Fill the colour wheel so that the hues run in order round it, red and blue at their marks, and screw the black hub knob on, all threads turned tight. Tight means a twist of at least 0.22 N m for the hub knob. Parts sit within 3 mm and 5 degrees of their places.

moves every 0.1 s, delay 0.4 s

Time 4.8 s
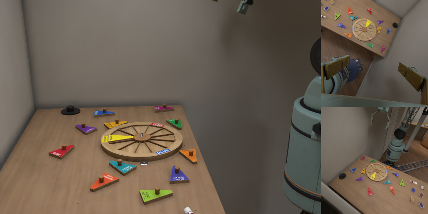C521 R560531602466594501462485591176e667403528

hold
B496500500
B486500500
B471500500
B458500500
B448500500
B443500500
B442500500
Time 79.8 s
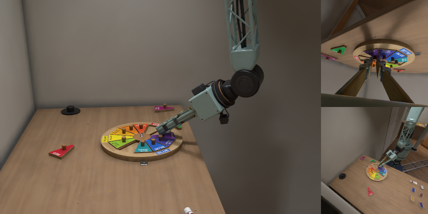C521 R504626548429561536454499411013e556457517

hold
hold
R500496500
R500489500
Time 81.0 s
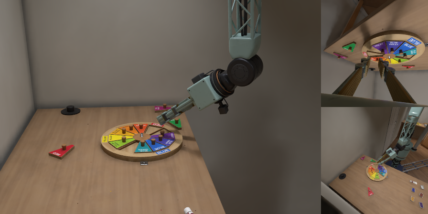C521 R508618557436562546441498419034e564449518

R513507534500517498500
R508510522500513498500
R505509511500508499500
R502505505
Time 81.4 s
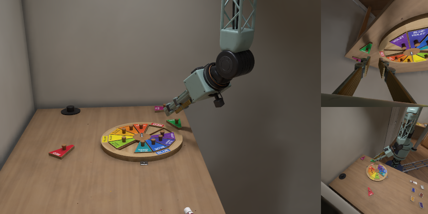C521 R513618572450564558423499436034e566446523

hold
hold
hold
R500507500501501500500
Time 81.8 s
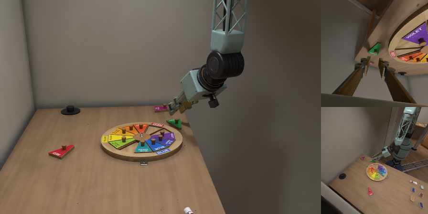C521 R517622583463566565413499451034e564448527

R499514500
R499518500501501499500
R500515500
R500510499
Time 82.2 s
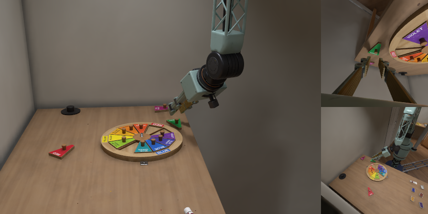C521 R518622583463566565413500451034e564449527

R500506500
hold
hold
hold
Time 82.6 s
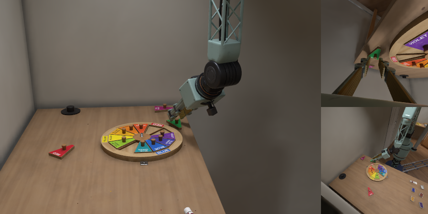C521 R517628583464566567412501452034e558455526

R500500500500500500466
hold
hold
hold
hold
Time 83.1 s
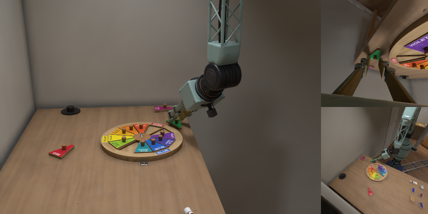C521 R517629583464566567412501452034e557456526

hold
hold
hold
R500493500
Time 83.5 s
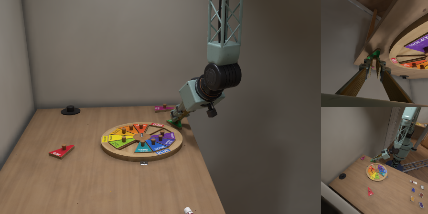C521 R517629583464565567412501452013e557456526

R500486499500499500500
R500480498500495500500
R499479498500490500500
R496481495500485501500
R494485491500482501500
R491490487501480501500
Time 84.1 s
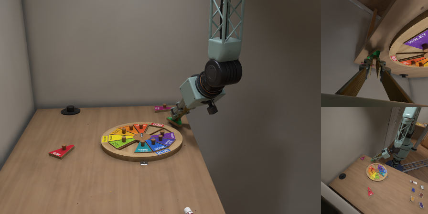C521 R517625583463565566413501451013e559454526

R490493486500480501500
R490496485500479501500
R490497484500479501500
R489498484499478502500
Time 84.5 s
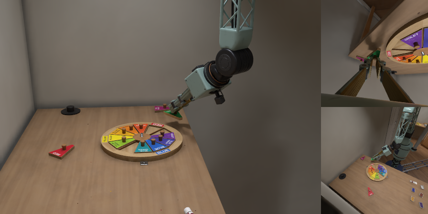C521 R515618580450565557425502433013e566446530

R488498484499478502500
R489499485499478501500
R489500484499478501500
R489500485498478501500
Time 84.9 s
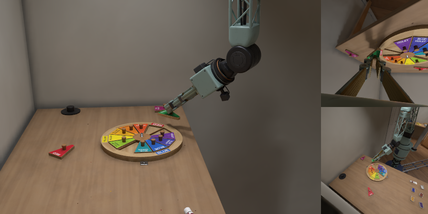C521 R512616574437564545444503417013e569444536

R488500485498478502500
R488500485498478502500
R488500485498478501500
R488500485498478501500
